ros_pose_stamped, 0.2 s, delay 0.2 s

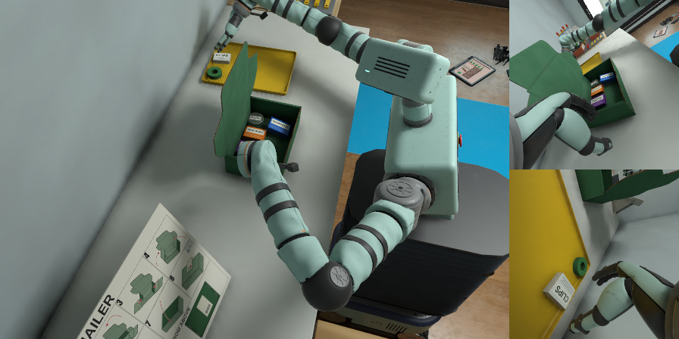R 766 -366 880, 54 -2 -84, 5 100 1, 71, tips 13 -3 105, 18 81 106, 4 81 105. L 478 187 942, -8 -3 -100, -42 91 0, 40, tips 13 -13 104, 17 -66 105, 3 -66 105. Base. Camera 326 817 1812, 16 -58 -80, -96 -27 1
right_pose: {position: {x: 0.7660, y: -0.3660, z: 0.8804}, orientation: {x: 0.024, y: 0.960, z: -0.003, w: 0.280}}
right_gripper: {position: 0.0707}
right_thumb: {thumb_x: 0.0127, thumb_y: -0.0026, thumb_z: 0.1045}
right_index: {index_x: 0.0181, index_y: 0.0806, index_z: 0.1056}
right_middle: {middle_x: 0.0036, middle_y: 0.0808, middle_z: 0.1050}
left_pose: {position: {x: 0.4779, y: 0.1869, z: 0.9420}, orientation: {x: 0.212, y: -0.976, z: 0.008, w: 0.043}}
left_gripper: {position: 0.0403}
left_thumb: {thumb_x: 0.0126, thumb_y: -0.0127, thumb_z: 0.1043}
left_index: {index_x: 0.0174, index_y: -0.0657, index_z: 0.1050}
left_middle: {middle_x: 0.0034, middle_y: -0.0656, middle_z: 0.1051}
base: {forward: 0.0000, left: 0.0000, turn_left: 0.000}

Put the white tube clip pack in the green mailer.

right_pose: {position: {x: 0.7688, y: -0.3668, z: 0.8694}, orientation: {x: 0.026, y: 0.959, z: -0.009, w: 0.283}}
right_thumb: {thumb_x: 0.0127, thumb_y: -0.0025, thumb_z: 0.1046}
right_index: {index_x: 0.0180, index_y: 0.0808, index_z: 0.1055}
right_middle: {middle_x: 0.0037, middle_y: 0.0810, middle_z: 0.1050}
left_pose: {position: {x: 0.4770, y: 0.1863, z: 0.9425}, orientation: {x: 0.212, y: -0.976, z: 0.009, w: 0.043}}
left_gripper: {position: 0.0400}
left_thumb: {thumb_x: 0.0122, thumb_y: -0.0129, thumb_z: 0.1042}
left_index: {index_x: 0.0175, index_y: -0.0658, index_z: 0.1050}
left_middle: {middle_x: 0.0033, middle_y: -0.0653, middle_z: 0.1052}
base: {forward: 0.0002, left: 0.0000, turn_left: 0.000}
